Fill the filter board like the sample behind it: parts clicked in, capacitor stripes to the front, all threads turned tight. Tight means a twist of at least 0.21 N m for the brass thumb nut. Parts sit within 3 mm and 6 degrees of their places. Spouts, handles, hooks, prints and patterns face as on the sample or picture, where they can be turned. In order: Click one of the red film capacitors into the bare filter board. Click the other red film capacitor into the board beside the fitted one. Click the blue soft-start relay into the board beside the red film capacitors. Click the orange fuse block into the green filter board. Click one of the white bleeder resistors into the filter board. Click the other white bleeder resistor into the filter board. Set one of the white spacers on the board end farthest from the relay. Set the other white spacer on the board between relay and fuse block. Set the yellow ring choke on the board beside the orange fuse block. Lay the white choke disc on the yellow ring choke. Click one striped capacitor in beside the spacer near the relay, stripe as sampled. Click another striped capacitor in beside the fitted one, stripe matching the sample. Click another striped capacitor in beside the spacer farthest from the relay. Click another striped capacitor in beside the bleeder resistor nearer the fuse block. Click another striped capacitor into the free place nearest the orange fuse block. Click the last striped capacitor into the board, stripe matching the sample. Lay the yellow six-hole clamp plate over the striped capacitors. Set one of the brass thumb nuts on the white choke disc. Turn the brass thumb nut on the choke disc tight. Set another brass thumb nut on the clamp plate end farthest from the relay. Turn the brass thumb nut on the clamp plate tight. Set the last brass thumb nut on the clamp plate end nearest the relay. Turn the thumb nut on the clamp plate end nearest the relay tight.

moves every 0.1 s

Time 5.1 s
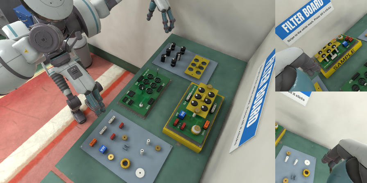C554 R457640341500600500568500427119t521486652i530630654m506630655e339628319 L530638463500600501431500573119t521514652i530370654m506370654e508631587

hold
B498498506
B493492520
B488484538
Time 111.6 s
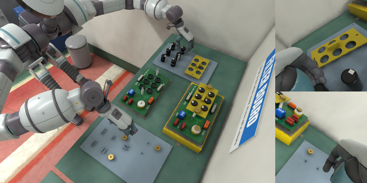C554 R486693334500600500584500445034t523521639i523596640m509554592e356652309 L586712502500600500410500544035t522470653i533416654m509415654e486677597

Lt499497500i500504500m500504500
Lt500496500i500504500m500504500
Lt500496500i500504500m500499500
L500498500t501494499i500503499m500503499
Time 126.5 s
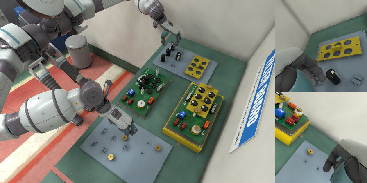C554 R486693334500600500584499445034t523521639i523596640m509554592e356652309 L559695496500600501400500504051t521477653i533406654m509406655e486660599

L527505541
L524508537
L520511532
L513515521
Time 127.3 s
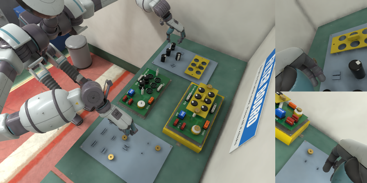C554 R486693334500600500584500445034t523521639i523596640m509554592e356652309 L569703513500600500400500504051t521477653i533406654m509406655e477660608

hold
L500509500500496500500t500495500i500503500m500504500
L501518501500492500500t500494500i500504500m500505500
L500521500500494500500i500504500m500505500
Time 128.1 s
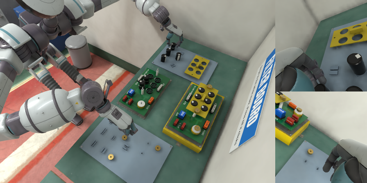C554 R486693334500600500584500445034t523521639i523596640m509554592e356652309 L570712513500600500400500497034t522469653i533414654m509416655e477661607

Lt500497500i500504500m500505500
Lt500497500i500504500m500502500
L500500500t500501500i500504500m500500499
Li500504500
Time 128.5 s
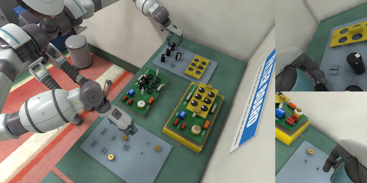C554 R486693334500600500584500445034t523521639i523596640m509554592e356652309 L570713513500600500400500497030t522469653i534419655m509418654e477661607

Lt501487497i499505498m500507497
L500498500t502477494i499508497m499511496
L500486499500502500500t501480495i499506498m499509497
L499471497500504500500t502479494i499509498m499511497
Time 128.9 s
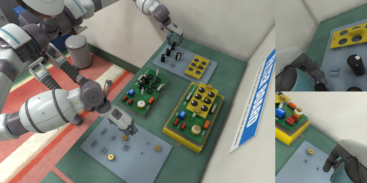C554 R486693334500600500584500445034t523521639i523596640m509554592e356652309 L570709513500600500400500499026t522466653i533419654m509419654e477661607

L494461490500506500500t502476493i499511497m500512496
L488459481500509500500t502474492i498512496m500514495e506493496
L482465472500510500500t502471490i498514496m499515494e509493492
L478473464500510500500t503468488i498515495m499517493e513496488
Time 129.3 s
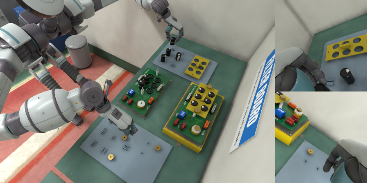C554 R486693334500600500584500445034t523521639i523596640m509554592e356652309 L564693503501600500401501511025t522465653i534419654m508420654e479658605

L475484460500510500500t503466488i498516495e515498485
L474491458500510500500
L473495457500510501500m499518493
L473498457500510501500
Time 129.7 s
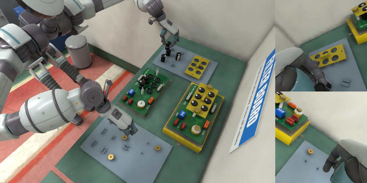C554 R486693334500600500584500445034t523521639i523596640m509554592e356652309 L553689485500600500404500526025t522465653i534419654m508420654e487658598

L473500457500510500500
L473500457500510500500
L472500457500510501500e519498474
L473500457500510501500
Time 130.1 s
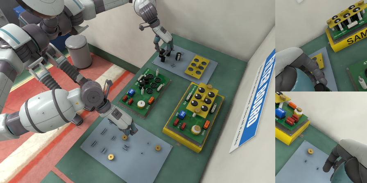C554 R486693334500600500584500445034t523521639i523596640m509554592e356652309 L541689466500600501408500540025t522465653i534419654m508420654e495659588

L473499457500510500500
L473502457500510500500
L474506458499510501500e517503470
L475512462499510501500e514503472
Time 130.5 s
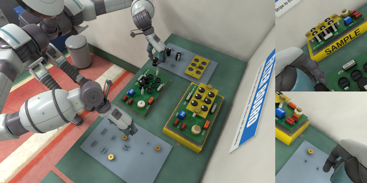C554 R486693334500600500584500445034t523521639i523596640m509554592e356652309 L530691447500600501416500554025t522465653i534419654m508420654e503659575

L481520471500509500500e510506480
L488527482500507500500e505509489
L495527492499505500500e500510498
L498522498499503500500
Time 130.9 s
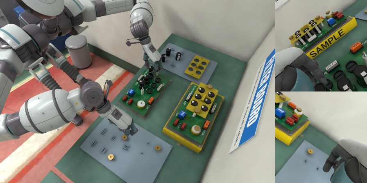C554 R486693334500600500584500445034t523521639i523596640m509554592e356652309 L526701440501600502421499561025t522465653i534419654m508420654e506663569

L500512500499502500500
L500505500t502469489i498515495m500516493
L500500500t501476493i498512497m500513495
Lt500477493i498511497
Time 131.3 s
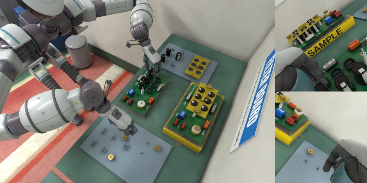C554 R486693334500600500584500445034t523521639i523596640m509554592e356652309 L526704440501600501422500562025t522465653i534419654m509420654e506664570

L500500500
L499505500
L499510501500501500500
L499511501
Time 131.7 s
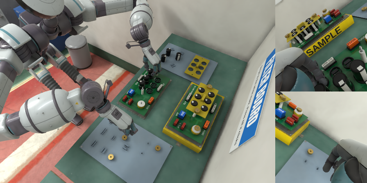C554 R486693334500600500584500445034t523521639i523596640m509554592e356652309 L525706440501600501422500563026t522465653i534419654m509420654e505665571

L500511501
L500511500
L500513500t501475492i498512496m500514494
L500517500t502471491i498513496m500515494
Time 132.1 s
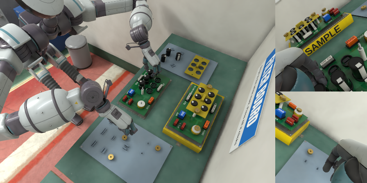C554 R486693335501600500584499445034t523521639i523596640m509554592e356652309 L525709440501600500422501563025t521466653i533420654m509420654e505667571

L500519500t504467488i498515495m499516493
Lt504465487i498515495m499517493
hold
L500508500t504466488
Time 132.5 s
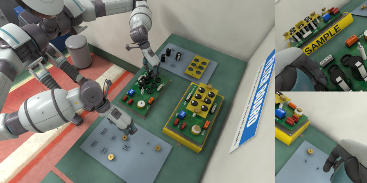C554 R486693335501600500584499446034t523521639i523596640m509554592e356652309 L525710440502600500422501563025t521465652i534420654m509420653e505667571

L500503500
L500502500
hold
hold
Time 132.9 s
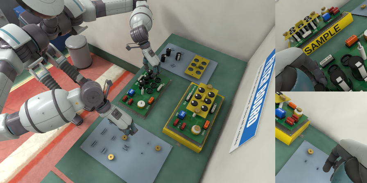C554 R486693334500600500584500445034t523521639i523596640m509554592e356652309 L526710440501600501422500563025t521465652i534420654m509420654e505667571

L500501500t502482495i499508498m500509497
Lt500501500i500501500m500501500e500496500
L500500500i500499500m500499500
L499498500
